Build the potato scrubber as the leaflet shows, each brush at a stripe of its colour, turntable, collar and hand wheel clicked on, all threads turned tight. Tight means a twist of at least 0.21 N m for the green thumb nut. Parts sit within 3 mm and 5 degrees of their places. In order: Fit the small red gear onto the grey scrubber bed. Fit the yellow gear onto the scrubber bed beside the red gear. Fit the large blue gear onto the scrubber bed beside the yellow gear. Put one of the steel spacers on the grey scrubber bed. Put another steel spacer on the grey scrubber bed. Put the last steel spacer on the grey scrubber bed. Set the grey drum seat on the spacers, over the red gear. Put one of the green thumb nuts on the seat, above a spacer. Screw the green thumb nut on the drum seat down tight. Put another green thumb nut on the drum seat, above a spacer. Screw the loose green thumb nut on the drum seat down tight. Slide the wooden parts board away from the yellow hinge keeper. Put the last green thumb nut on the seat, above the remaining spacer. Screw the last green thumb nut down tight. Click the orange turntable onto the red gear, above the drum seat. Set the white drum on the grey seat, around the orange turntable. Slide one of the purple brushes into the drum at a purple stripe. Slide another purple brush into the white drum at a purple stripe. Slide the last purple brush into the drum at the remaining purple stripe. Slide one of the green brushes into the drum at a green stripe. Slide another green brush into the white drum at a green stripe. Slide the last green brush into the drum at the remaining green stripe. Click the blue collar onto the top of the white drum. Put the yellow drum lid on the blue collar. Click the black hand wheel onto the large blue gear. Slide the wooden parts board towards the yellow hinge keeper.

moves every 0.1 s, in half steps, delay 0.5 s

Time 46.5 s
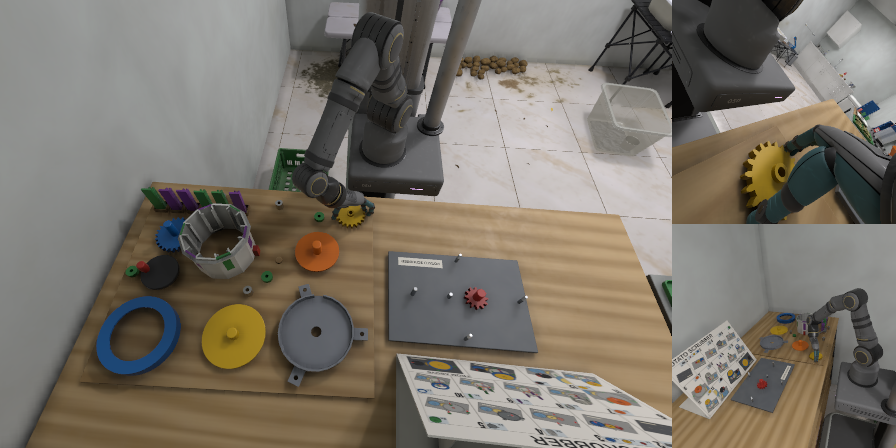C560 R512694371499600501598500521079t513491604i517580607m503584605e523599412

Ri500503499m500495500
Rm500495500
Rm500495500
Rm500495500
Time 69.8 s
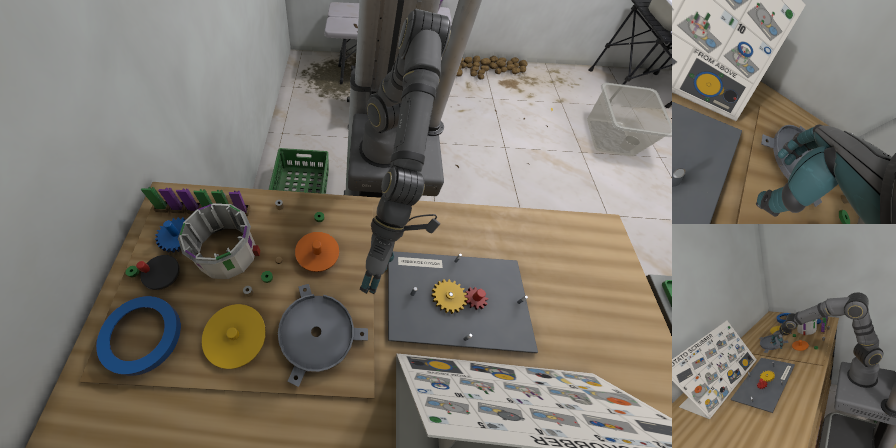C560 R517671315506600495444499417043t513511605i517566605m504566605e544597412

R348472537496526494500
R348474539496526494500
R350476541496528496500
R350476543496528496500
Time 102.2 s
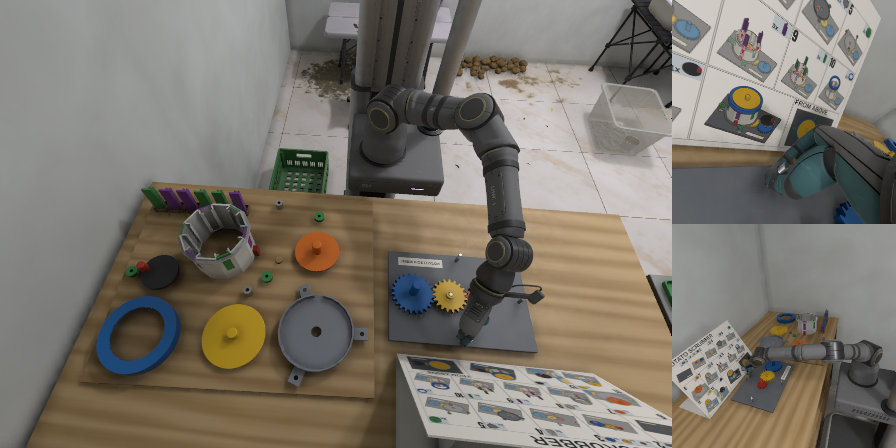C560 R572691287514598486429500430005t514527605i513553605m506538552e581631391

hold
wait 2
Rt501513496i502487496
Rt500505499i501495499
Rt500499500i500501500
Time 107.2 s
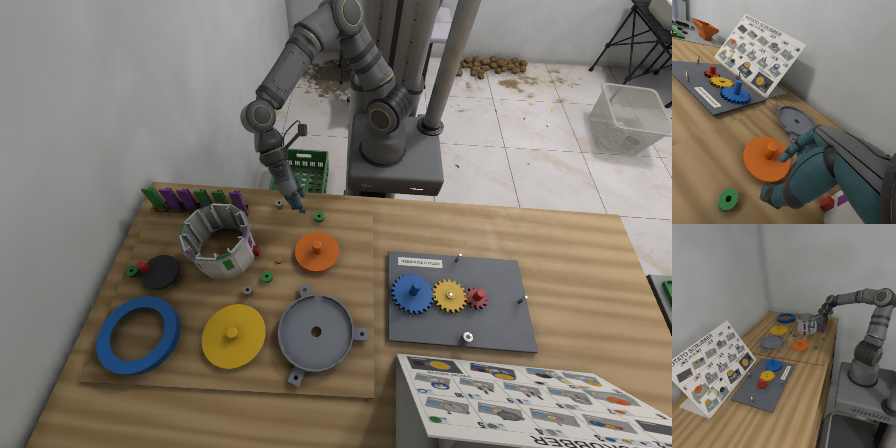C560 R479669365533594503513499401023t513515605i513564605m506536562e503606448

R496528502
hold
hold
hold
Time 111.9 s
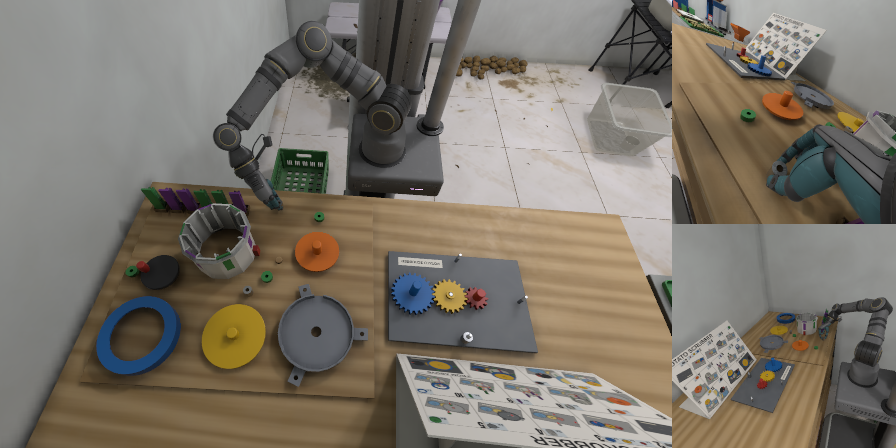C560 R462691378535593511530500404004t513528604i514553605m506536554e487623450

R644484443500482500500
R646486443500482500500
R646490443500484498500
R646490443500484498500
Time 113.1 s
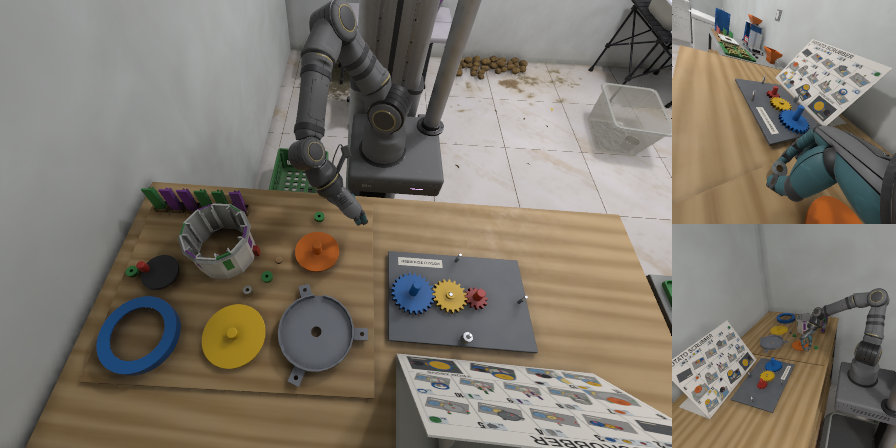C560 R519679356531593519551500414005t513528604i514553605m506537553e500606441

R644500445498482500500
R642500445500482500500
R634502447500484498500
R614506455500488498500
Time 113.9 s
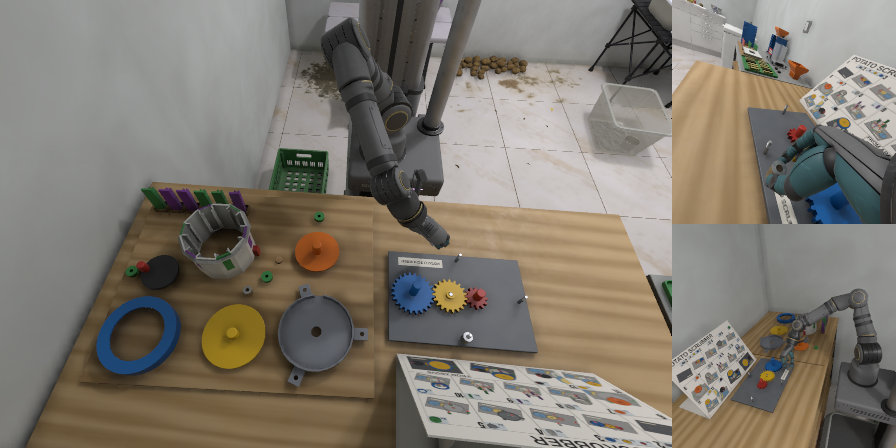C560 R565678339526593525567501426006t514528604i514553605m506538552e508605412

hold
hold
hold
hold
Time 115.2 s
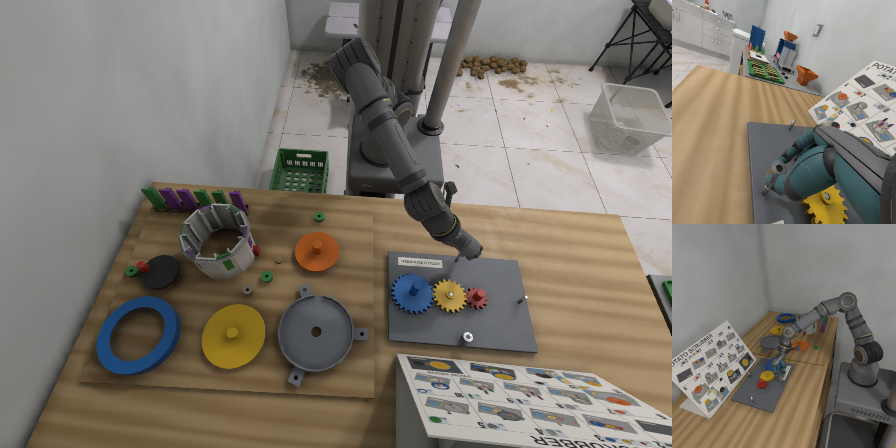C560 R577680335526593525570500429006t514528604i514553605m506538552e511607404

R498508500494500504500
R498512500
R498514500
R498516500
R500514500
R500514500
R500514500
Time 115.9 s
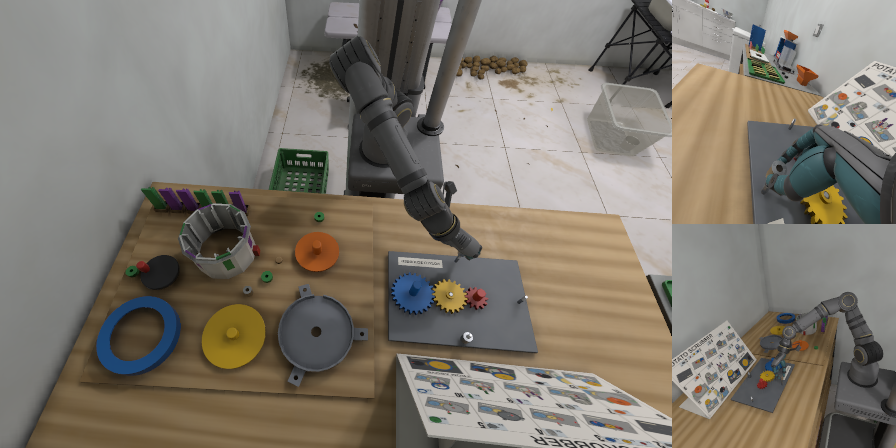C560 R576680335524594524570500429006t514528604i514553605m506538552e512607404

R500514500
R500514500
R498514500
R498514500
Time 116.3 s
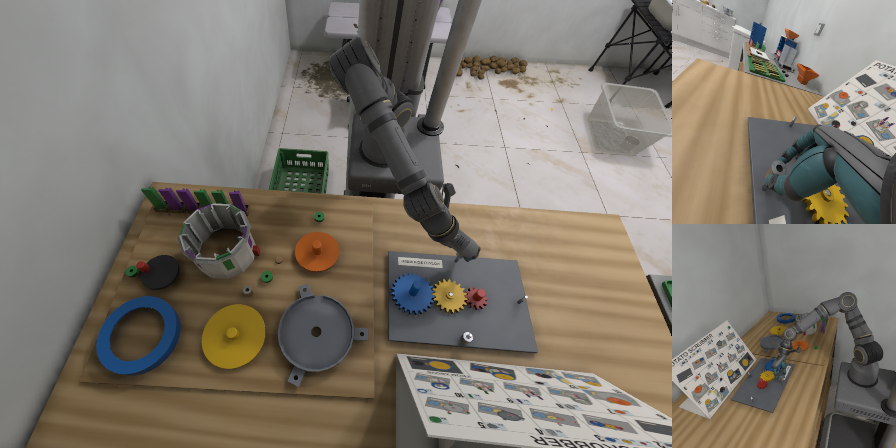C560 R576682335524594523570499429006t514528604i514553605m506538552e511608404

R498514500
R500514500
R500514500
R500516500
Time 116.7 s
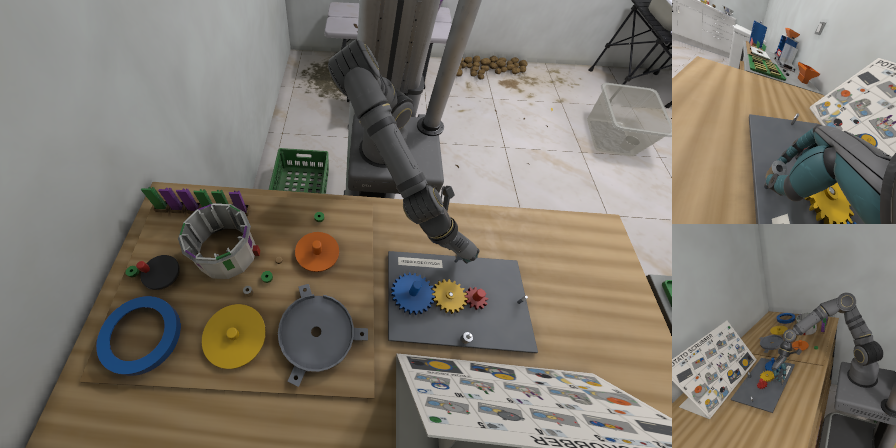C560 R576685335524594523570499429006t514528604i514553605m506538552e511608403

R500516500
R500514500
R498514500
R498512500
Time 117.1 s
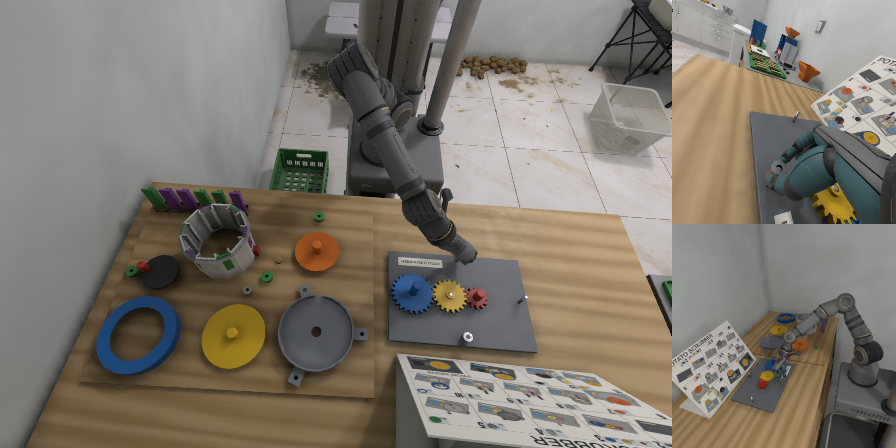C560 R576687335524594523570499429006t514528604i514553605m506538552e510610402

hold
hold
hold
hold
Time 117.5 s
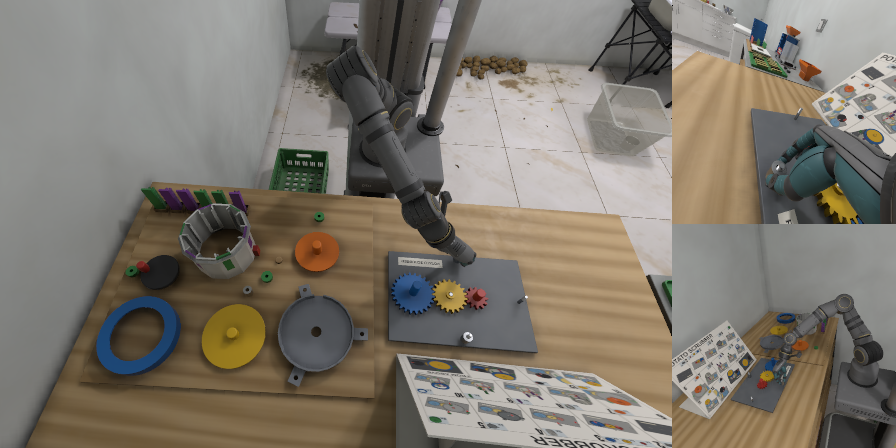C560 R576690335524594523570499429006t514528604i514553605m506538552e510611401

Rt500508498i500492498
Rt499500500i500499500
Rt500499500i500501500
Rt500499500i501502500
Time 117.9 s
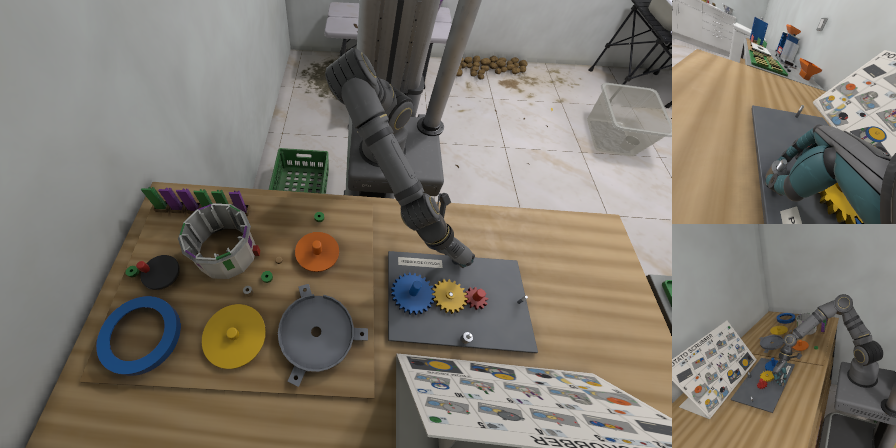C560 R576691335524594523570499429006t514528604i514553605m506538552e509611400

Rt501498500i501502500
Rt500498500i500503500
Rt500490500i500509500m500499504
Rt499491500i499508500m500499505
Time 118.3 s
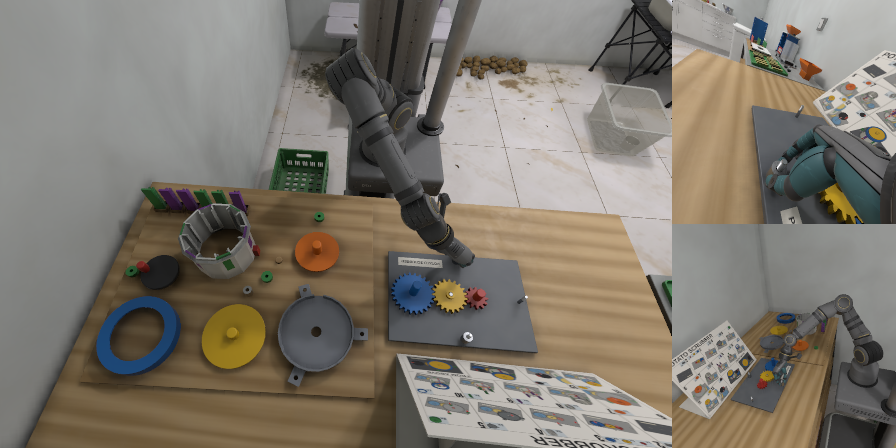C560 R576691335524594523570499429007t514527604i513554605m506538552e509611400

Ri499505500
Rt499496500m500500505
Rm499500505
hold
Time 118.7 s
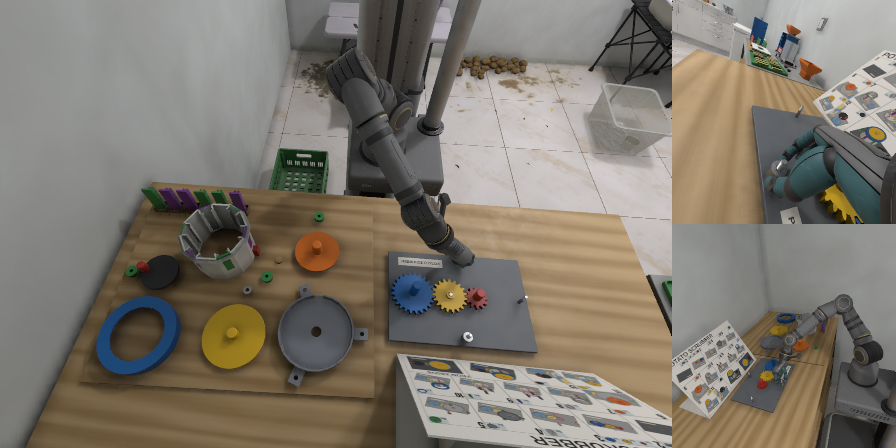C560 R576691335524594523570499429010t514525605i514556605m506538552e509611400

hold
Rm500500501
hold
hold
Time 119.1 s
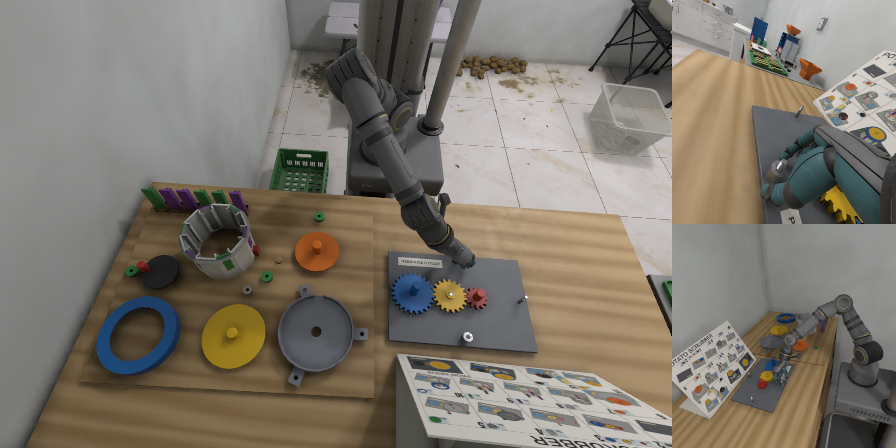C560 R576691335524594523570499429022t513516605i513563605m506537558e509611400

R500472500
R498442502500502500500e518470528
R490402506500506500500
R478380514500512502500
R454376520500524502500
R432386525500536502500
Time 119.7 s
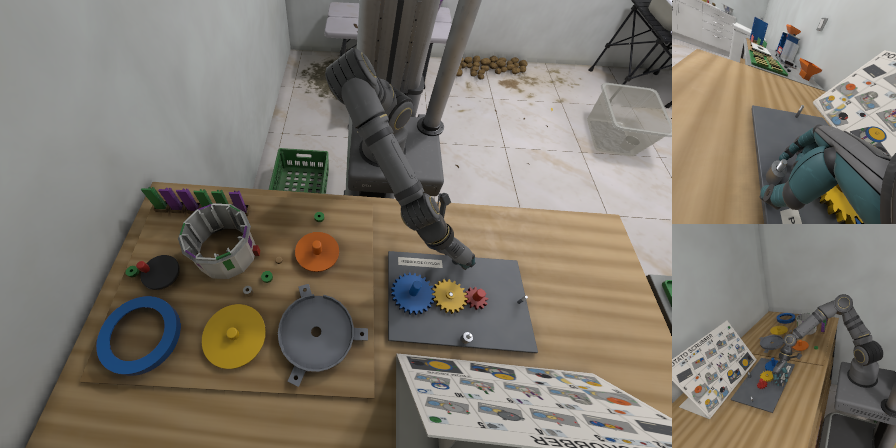C560 R576691335524594523570499429023t513515605i513563605m505537562e509611400

R414408523500546502500
R404430519500552502500
R400450513500554504500
R396460507500554504500
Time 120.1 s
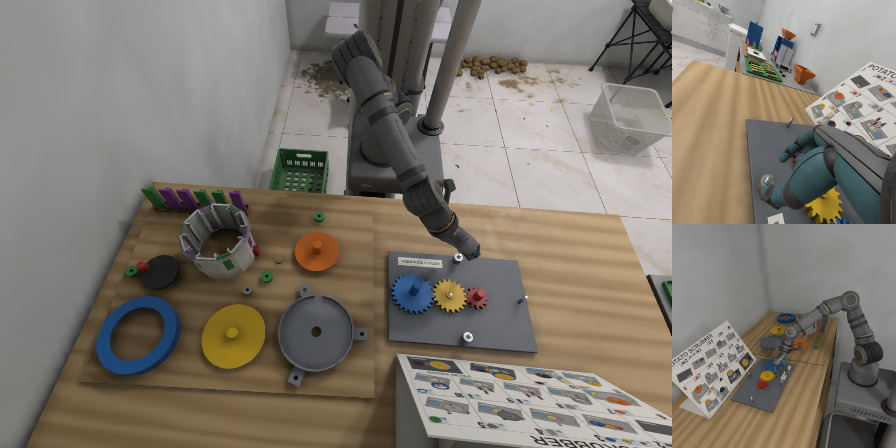C560 R574674336525595521567499425023t513515605i513563605m505537562e513603411

R394468503500554504500
R394470501500554504500
R394476499500554504500
R394478495500554504500
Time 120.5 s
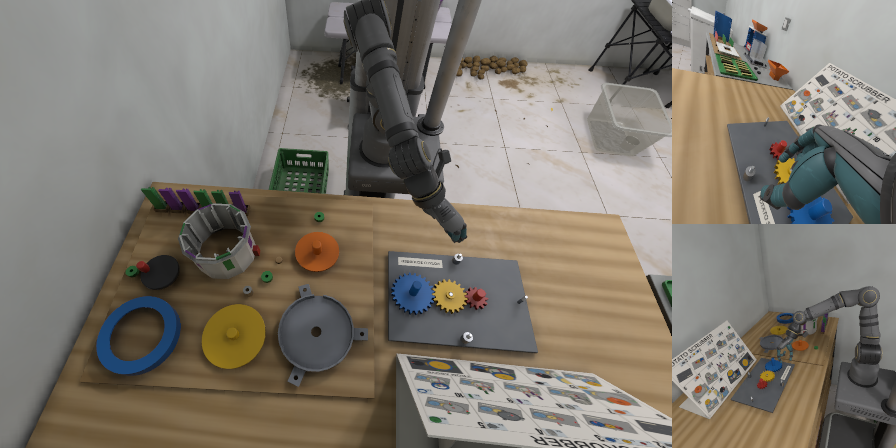C560 R561662339528595514546499411023t513515605i513563605m505537562e519596428

R392482493500554504500
R392486491500554504500
R392488491500554504500
R394490489500554504500
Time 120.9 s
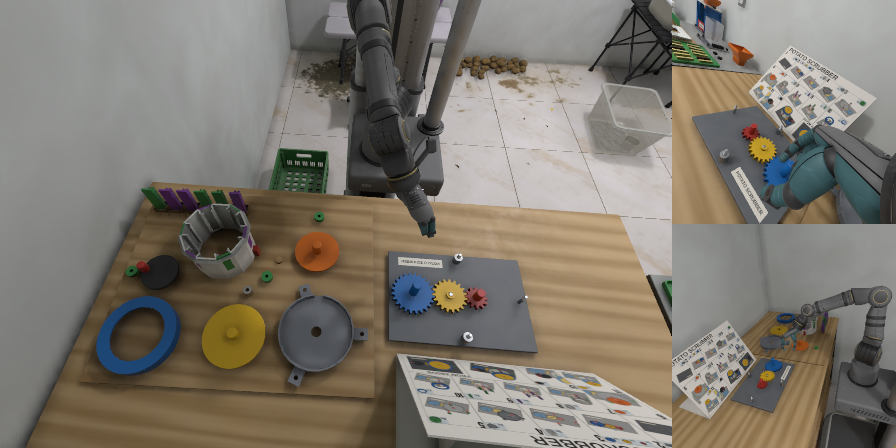C560 R547657339529596507522500403023t513515605i513563605m505537562e520596436

R394494487500554504500
R394496487502554504500
R392498485502554504500
R392498483502554504500
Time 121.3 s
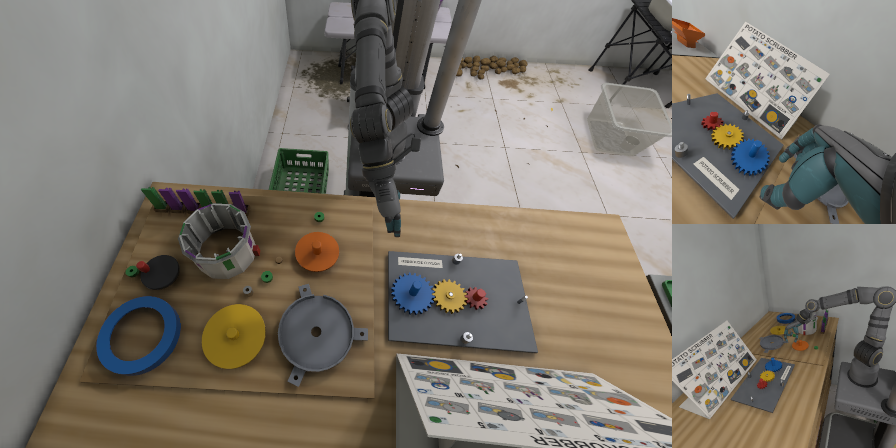C560 R529654338527596497490500400023t513515605i513563605m505537562e523595442

R392502481502554504500
R392504481502554504500
R392508479502554504500
R392510477502554504500
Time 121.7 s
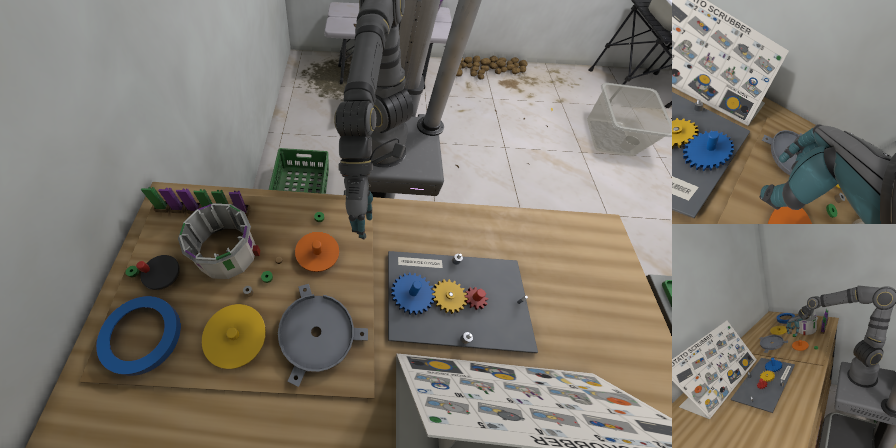C560 R515654336525597491466500406023t513515605i513563605m505537562e527594441

R390512475502554504500
R390516473502554504500
R390520471502554504500
R390526469502554504500e523542380
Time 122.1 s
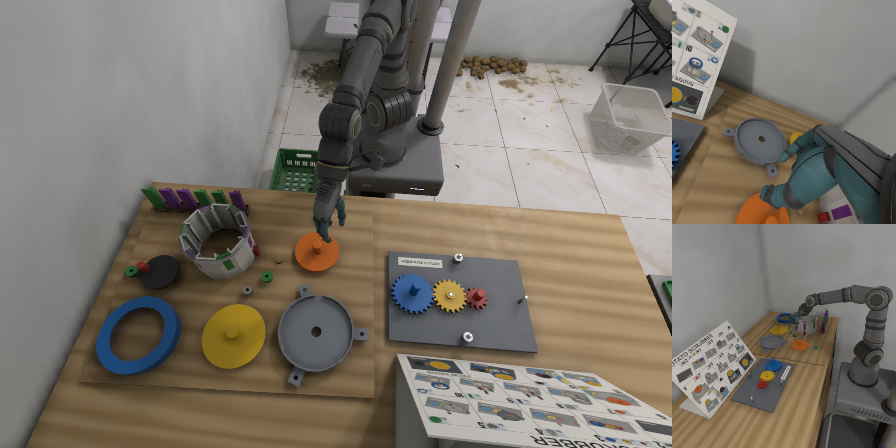C560 R498654333520597486441501419023t513515605i513563605m505537562e532593434

R390532467502554502500
R388540463502554502500
R390556457502552502500
R392574455502550502500
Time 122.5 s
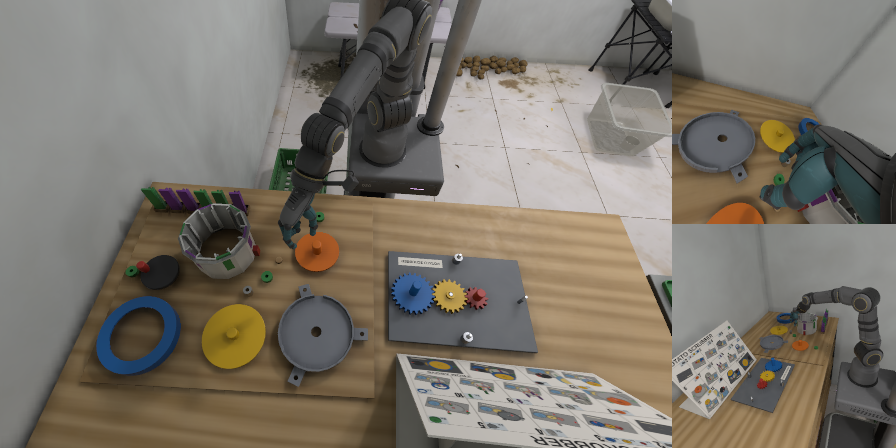C560 R479656329513598482419500442023t513515605i513563605m505537562e538595417

R410598455502542502500
R430612461502532502500
R458608472
R478592484500510502500
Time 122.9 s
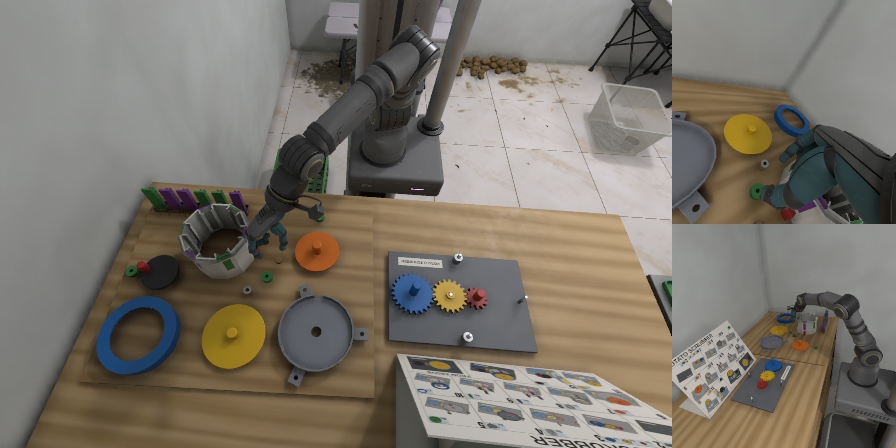C560 R462661324507598481405500467023t513515605i513563605m505537562e538604398

R490560492
hold
hold
R500502500
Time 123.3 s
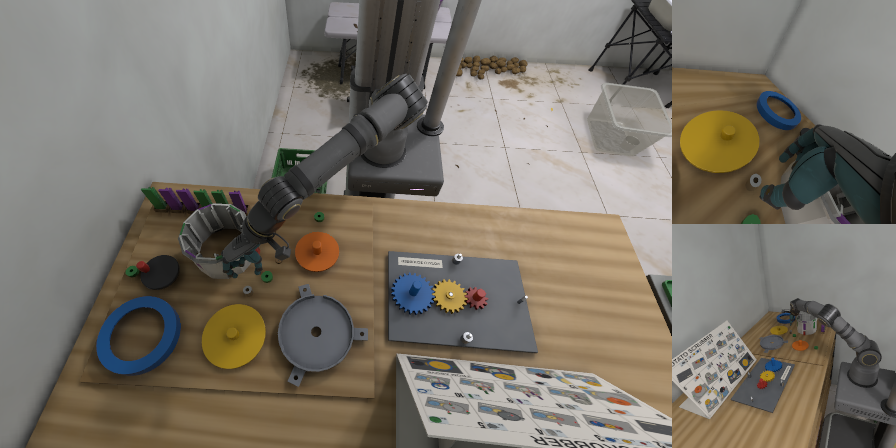C560 R450674318503598481401500485023t513515605i513563605m505537562e534615385

hold
hold
hold
hold
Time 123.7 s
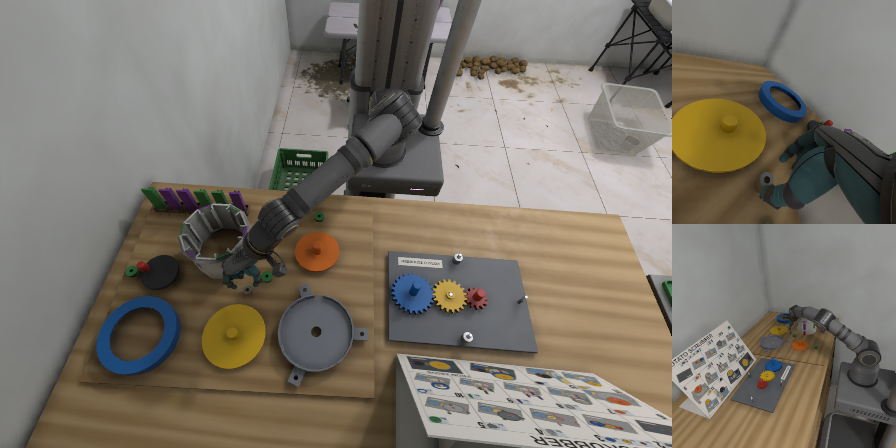C560 R448684316502598481401500488023t513515605i513563605m505537562e532622380

hold
R502500500
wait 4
R498516500500500498500
R498532500
R496544500
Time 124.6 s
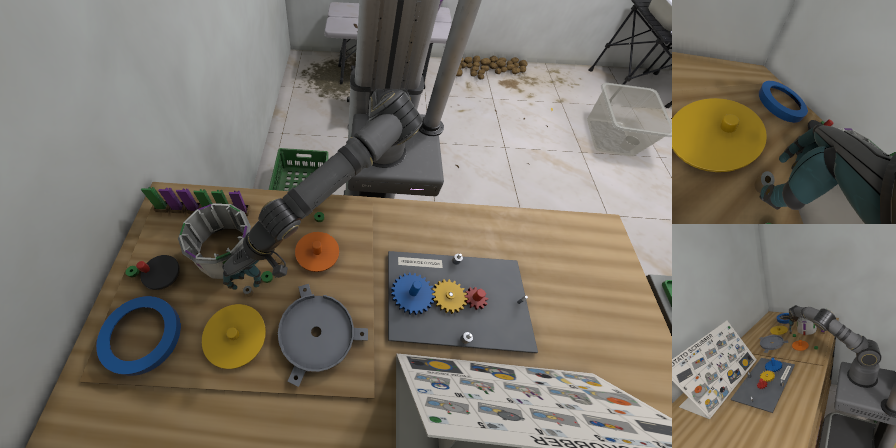C560 R449684316502598481401499488023t513515605i513563605m505537562e532622380

R498546502
R498532502
hold
hold
hold
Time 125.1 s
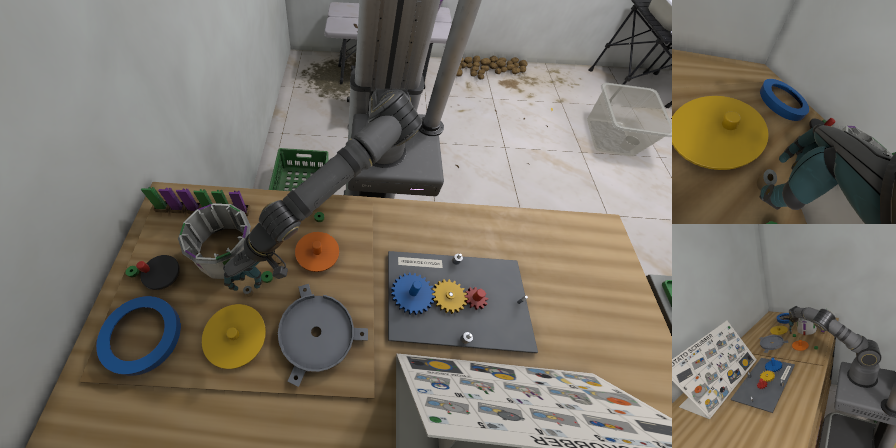C560 R449687316502598481401500488023t513515605i513563605m505537562e532622380

hold
Rt500503500i500498500
Rt500506500i500495500
hold
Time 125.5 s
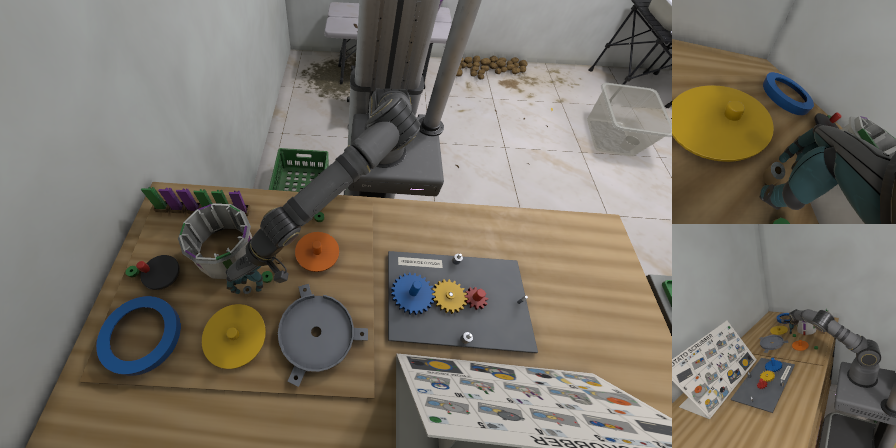C560 R448692316503598481401500488023t513515605i513563605m505537562e531624379

Rt500505500i500495500
Rt500505500i500495500
Rt500505500i500495500
Ri500495500
Rt499505500i500495500
Rt499503500i500497500
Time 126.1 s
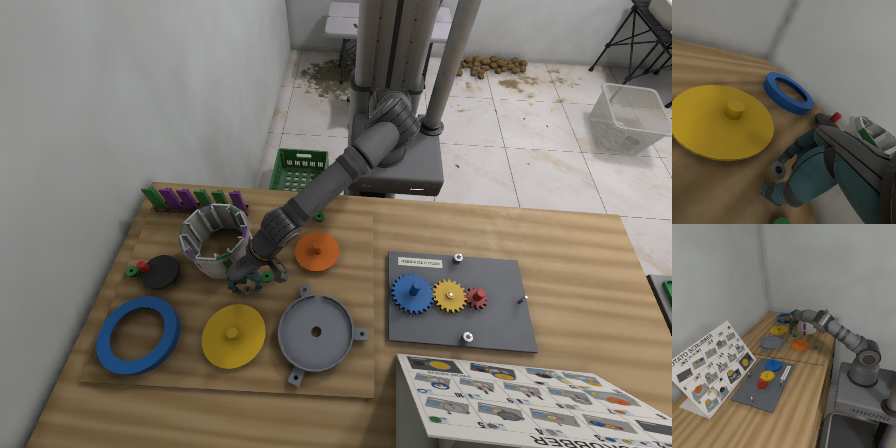C560 R449692316503598481401500488016t513520605i513559605m505537562e531624379

Rt500506498i501495498
Rt502512496i502489496m500500498
Rt502516494i502484494m500500497
Ri502485495
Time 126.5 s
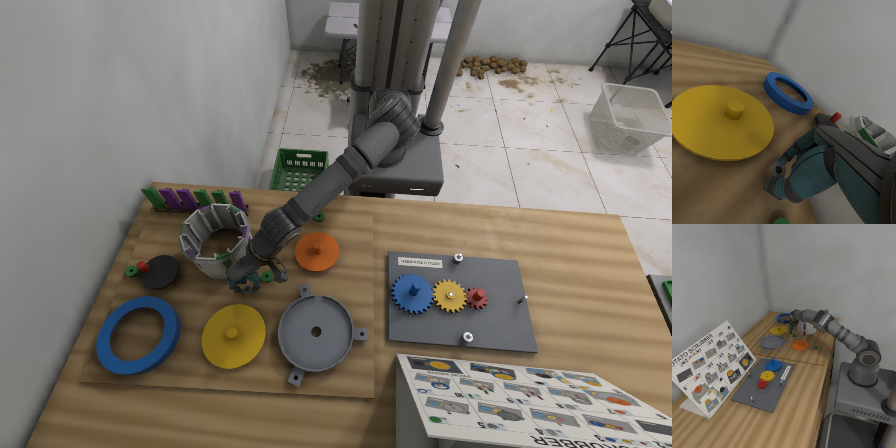C560 R449692316503598481401500488009t513524605i513555606m505537562e531624379

R500500500t502515495i502485495m500500497
hold
Rm500500497
hold
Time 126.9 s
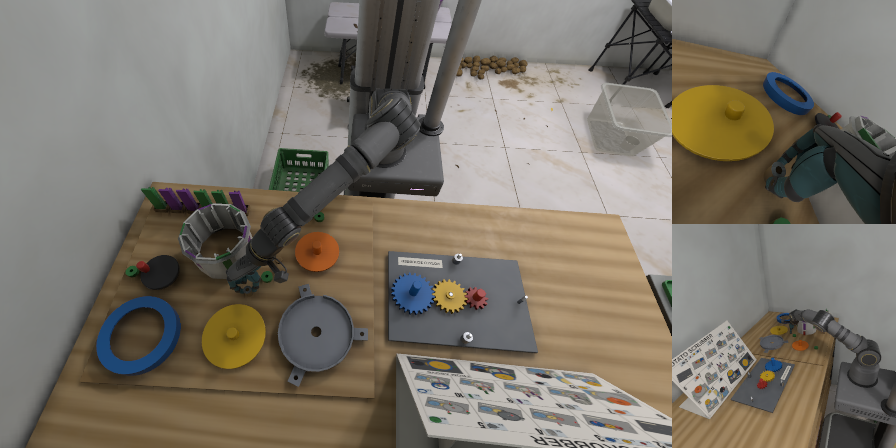C560 R449692316503598481401500488007t513526604i513553605m505537562e531624379

hold
R502474500m500500498
R508448500500496500500
R536424498498486500500
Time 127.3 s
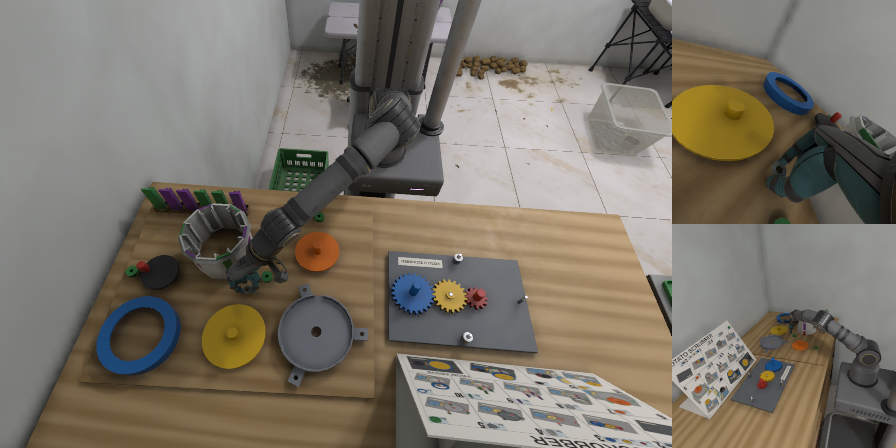C560 R449692316503598481401500488006t513527604i513553605m505537558e531624379

R570418495498476500500m500500498
R606428493500464500500
R628442493500458500500
R640458493500452500500
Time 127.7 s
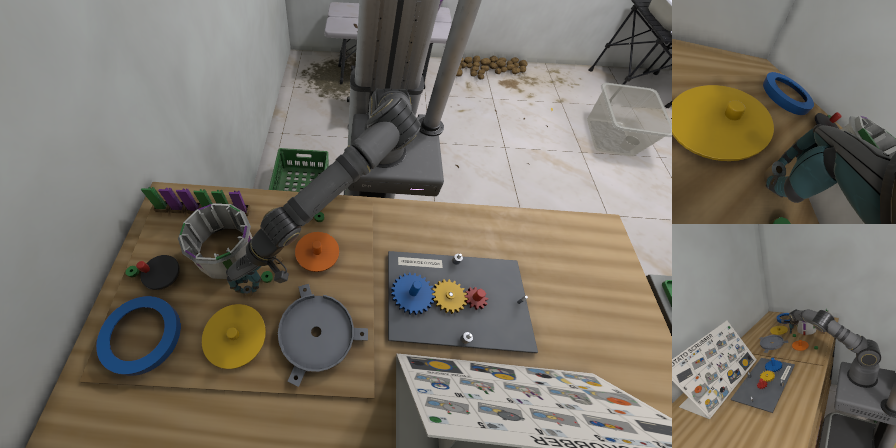C560 R449691316503598481401500488006t513527604i513553605m505537555e531624379

R646470493500450500500
R648476491500450500500
R650480491502450498500
R650484491502450498500
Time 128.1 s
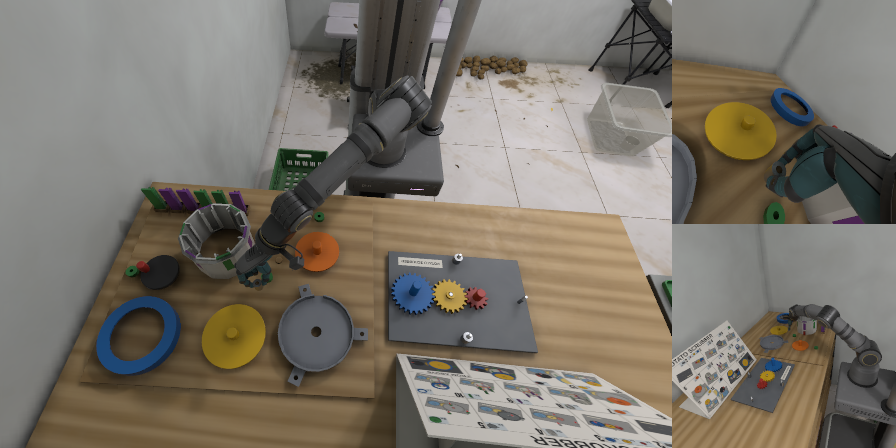C560 R462678315505598481404500473006t513527604i513553605m505537553e538613387

R650486491502448498500
R650490491500448500500
R650490491500448500500
R650492491500448500500
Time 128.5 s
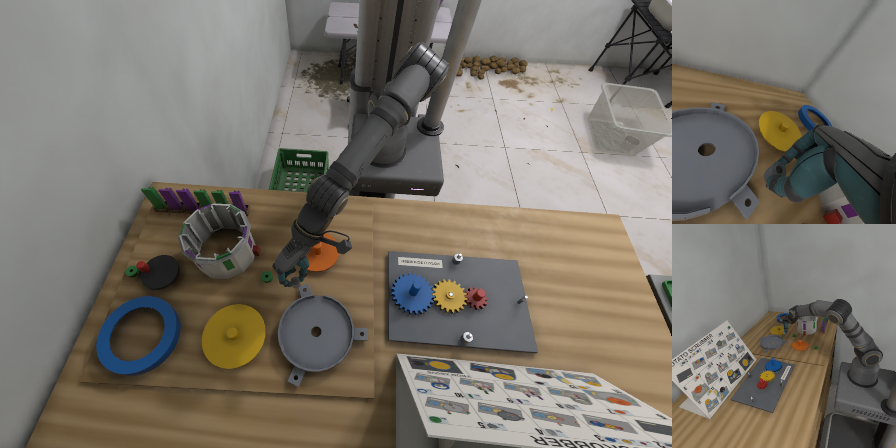C560 R484674314509598483414499449006t513527604i513553605m505537553e544604398

R650492491500448498500
R650494491500448498500
R650494491500450498500
R650496491500450500500
